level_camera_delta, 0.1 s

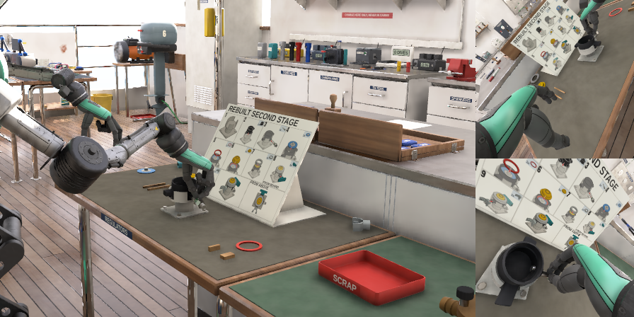R -103 475 1600, 1 100 -2, 93 0 37, 0, tips 15 42 123, 23 50 125, 6 51 124, -10 41 62, -21 40 56. L -419 390 1857, 0 100 0, -100 0 -10, 79, tips 15 0 124, 24 -93 125, 6 -94 125, -10 -40 66, -21 -39 60. Base. Camera 545, 0 23 97, 100 -1 0

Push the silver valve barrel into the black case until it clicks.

R494501509500500500500t501506498i499497499m500498499r500501499l500500500 L500500500500500500501t500500500i500500500m500499500r500500500l500499499
